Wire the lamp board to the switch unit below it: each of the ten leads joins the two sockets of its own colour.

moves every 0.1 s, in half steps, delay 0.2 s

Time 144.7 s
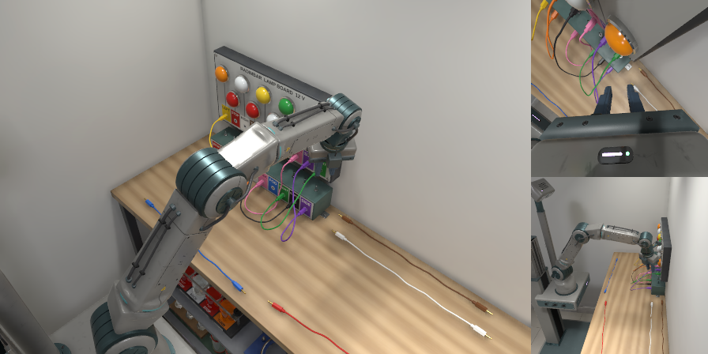C541 R541681458496597525598500519027e476618384

R550612474509446504500
R537622481509450504500
R523620487507458504500
R512612490505466503500
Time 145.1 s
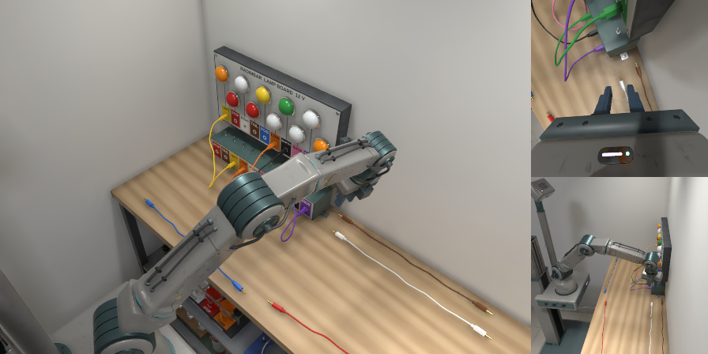C541 R554702451484596524583500555027e493630383

R507594495504476503500
R504576499502486500500
R500548500500494500495
R498522500
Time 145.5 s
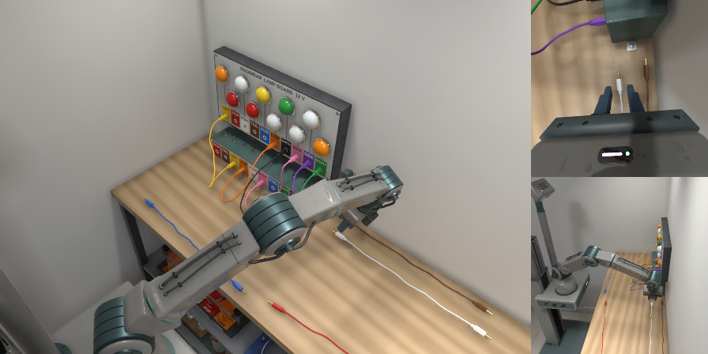C541 R556723449476594523569500572027e503642383

hold
hold
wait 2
R498508502
R496518501
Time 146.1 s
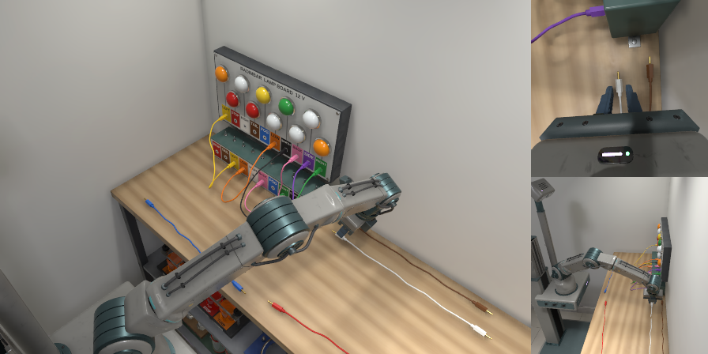C541 R556728449476594523568500573022e505645383

R496528501
R498528500
R500522500
R500514500
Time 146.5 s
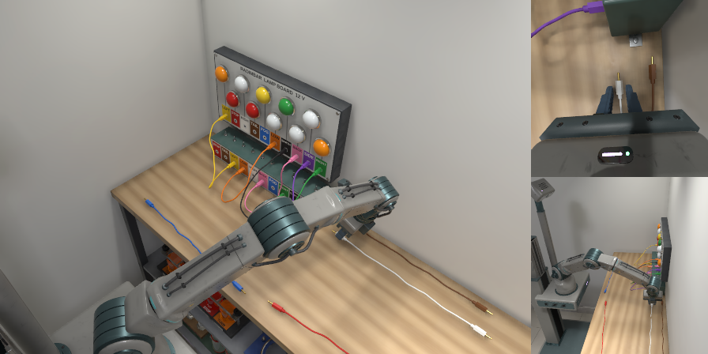C541 R556731449476594523568500573022e505646384

hold
hold
hold
R500500500500502500478
hold
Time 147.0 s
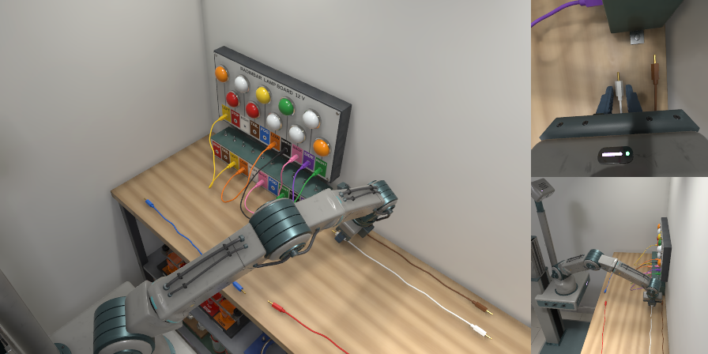C541 R555734449476594523568500573022e506647384

hold
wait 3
R489476494
R474448488500504500500
R451418488500512500500
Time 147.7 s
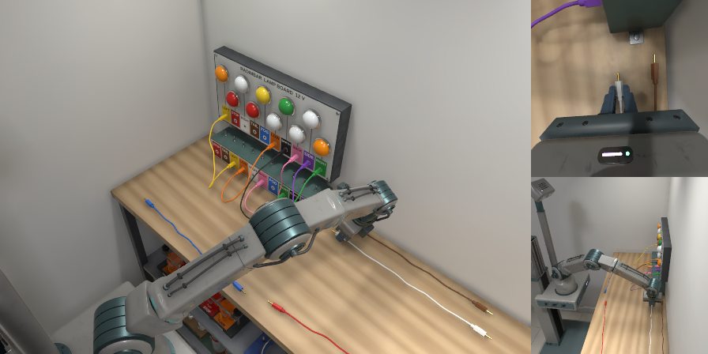C541 R556734449476594523569500573012e506647384

R434408492500522500500
R423404498500530500500
R418404503500536500500
R415408507500540502500
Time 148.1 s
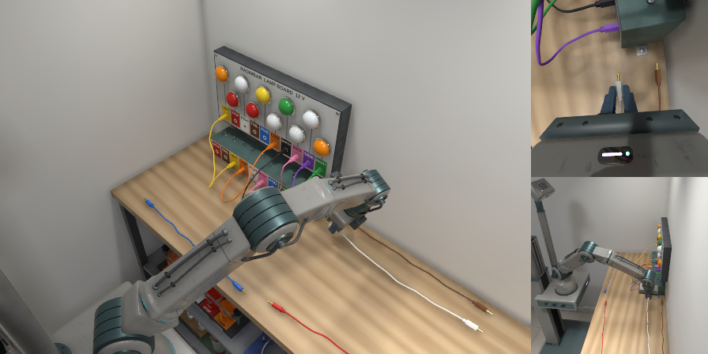C541 R547720448478594525574499567012e498634379

R412412510500544502500
R409414514500546502500
R406416517500548500500
R405422523500550500500
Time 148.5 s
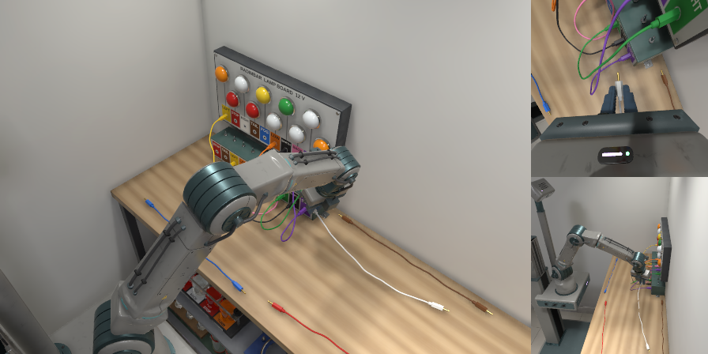C541 R530702449486594530590499544012e478616375

R402426526500552500500
R401432532500552502500
R402440541500552502500
R401454553500552502500
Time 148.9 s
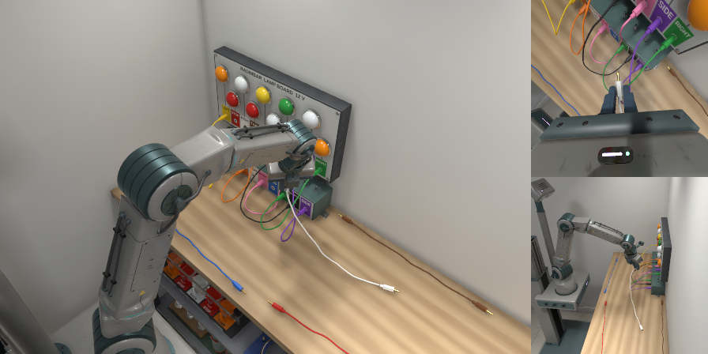C541 R511686454498594534599499510012e455606372

R402470565500550500500
R408492577500550500500
R420510589500548500500
R438530599500544502500
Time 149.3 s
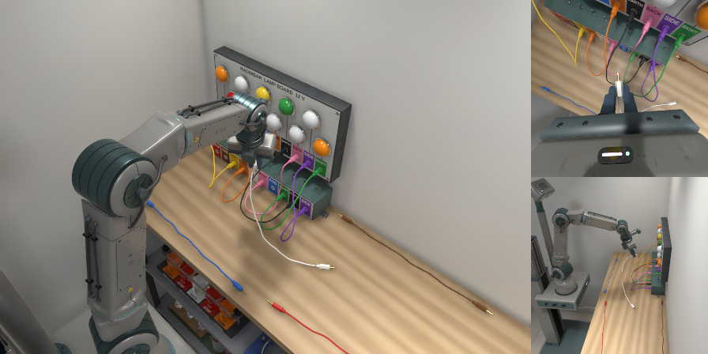C541 R491676464510594533597499475012e442603371

R455544605502540500500
R486554605502536500500
R509558602502532500500
R530564580500522500500
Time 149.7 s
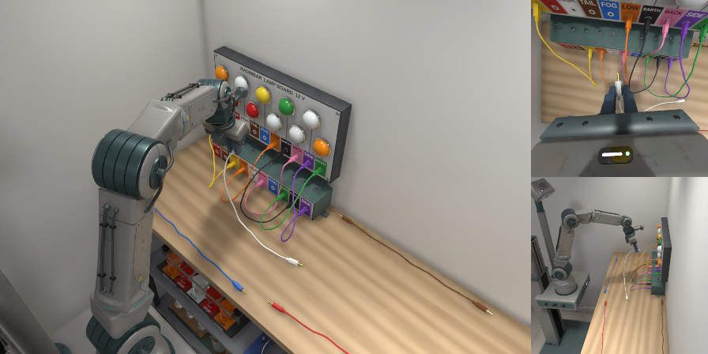C541 R479680483519594528585499447012e446606384

R534572554502512500500
R524588523502506500500
R509606506
R499616496e516524530
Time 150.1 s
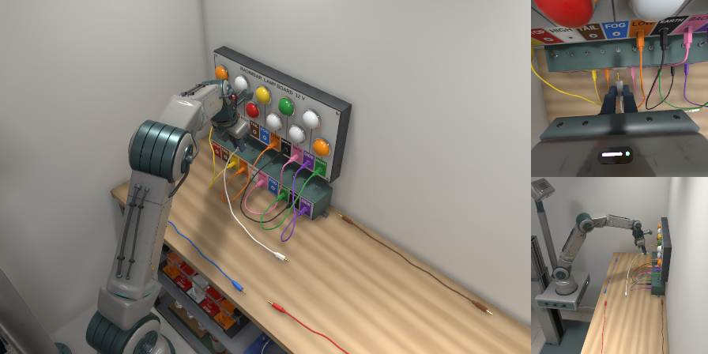C541 R482693500524594525575499434012e453615402

R497610495e516526530
R500592498
R500572500
R500548500
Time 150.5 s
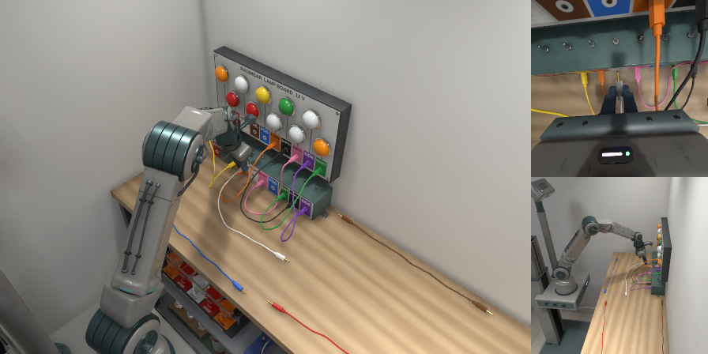C541 R483715501524594525574499433012e456621408

R502530500
R502514500
hold
hold
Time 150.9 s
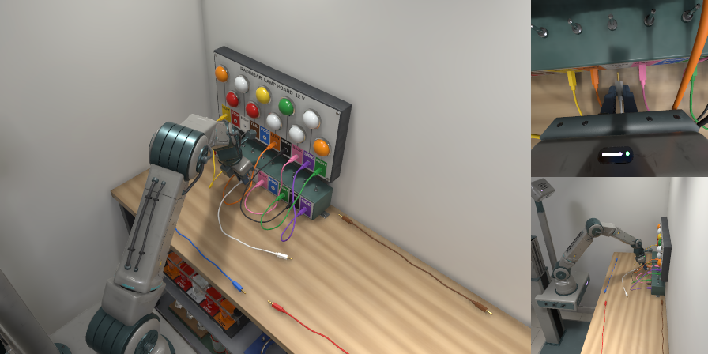C541 R483727501524594525574499433012e457624413

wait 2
R502498500
R505498503
R507498508
R508500510
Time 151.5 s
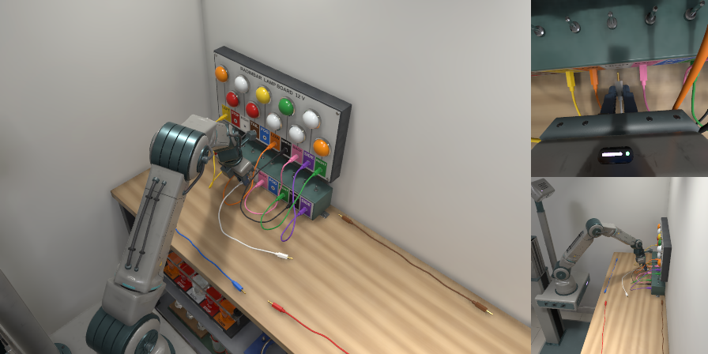C541 R483727501524594525574499433012e457625413

R509500508
R509500508
R509500508
R512498511
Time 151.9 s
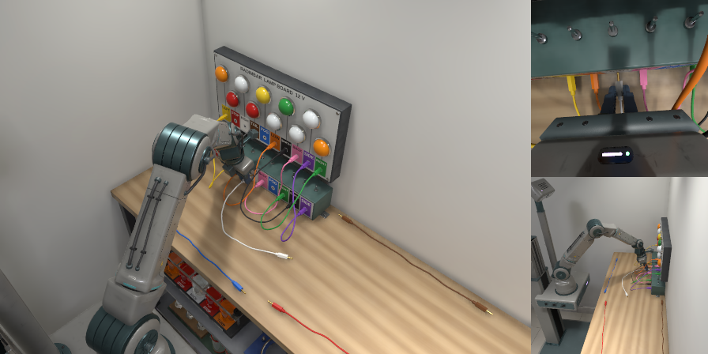C541 R485727502524594525574499433012e458626414

R512498513
R512498513503500496500
R516498513505500495500
R514496513
